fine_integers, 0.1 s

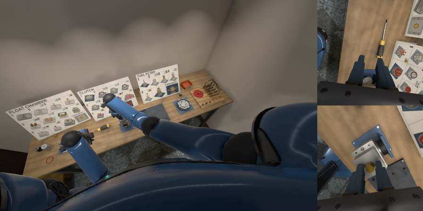R 520 192 181, 0 -1 -100, 98 -20 0, 26. L 379 379 224, 33 17 -93, 91 21 36, 26. Base. Camera 99 -14 914, 53 -11 -84, -21 -98 0
52034,19184,18147,24326,19846,-109,2592,37945,37856,22395,18099,23219,5133,2624,0,0,0

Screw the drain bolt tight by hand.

52048,19155,18097,19257,24807,-50,2592,37940,37840,22402,18099,23219,5135,2624,7,10,1
